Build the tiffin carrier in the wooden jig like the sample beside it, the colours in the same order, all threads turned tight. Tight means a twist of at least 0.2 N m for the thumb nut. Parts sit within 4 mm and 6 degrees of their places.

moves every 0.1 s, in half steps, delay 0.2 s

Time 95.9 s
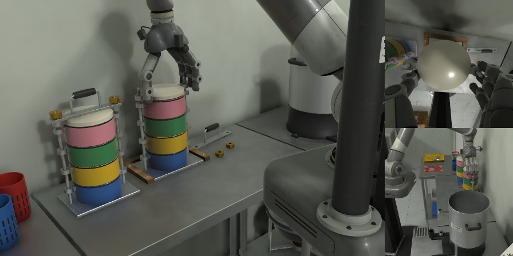C522 R480579524504600505573494568130t500423676i530574678m500577678r470566680e515487432

R500500500t500511502i500492501m500490502
Rt500504501i500497501m500497501
Rt500499500i500501500m500501500r500501500
R500498500t500498500i500502500m500502500r500502500
R500490500t500497500i500503500m500503500r500504500
R500480500t500496500i500504500m500504500r500505500
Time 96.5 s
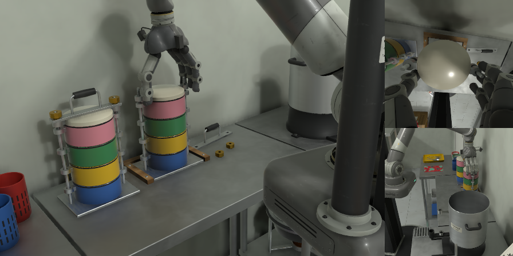C522 R480580523504600505573494568134t500422676i530576678m500578678r470566679e515487432

R500458500
R500444500t500499500i500501500m500499500r500507499
R502460501m500496500r500507499
R502486501t500501500i500499500r500506499
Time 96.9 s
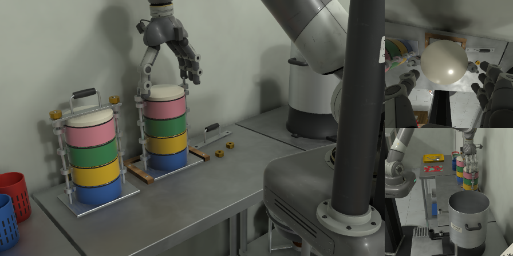C522 R480573523504600505573494568142t500418676i530580678m500583678r470571679e517485432

hold
hold
R510484507501510503500t500505500i500496500m500495500r500497499
R519470519502520505500t500513500i500488500m500487500r500489499
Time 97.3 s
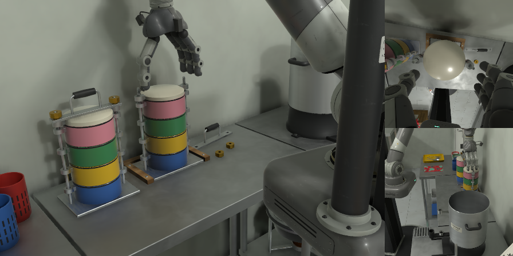C522 R480569524504600505573494568137t500419675i530579678m500579678r470578678e519484432

R536476535503530506500i500488500m500488500r500489500
R547492548503540506500t500509500i500488500m500488500r500488500
R552508552503544508500t500505500i500488500m500487500r500487500e489510517
R553520550503544511500t500505500i500488500m500487500r500488500
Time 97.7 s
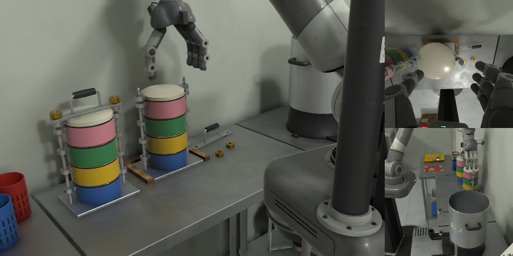C522 R486565529501600506585496553114t500429676i530567678m500567678r470568678e520483433

R550530547503546511500t500507500i500488500m500488500r500488500
R549538544504546509500t500509500i500488500m500488500r500488500
R544544541503544508500t500510500i500488500m500488500r500488500
R540546539502544510500t500511500i500488500m500488500r500488500
